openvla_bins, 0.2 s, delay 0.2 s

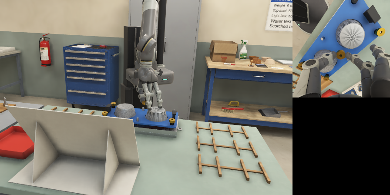R -6 15 1217, -3 96 29, 50 26 -83, 24, tips 0 -26 175, 30 94 176, 0 21 177, -30 95 177. Base. Camera 549, 4 -95 -32

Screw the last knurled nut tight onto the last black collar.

158 126 135 130 75 111 16 128 128 128 128 128 128 128 128 128 128 128 128 128 128 128
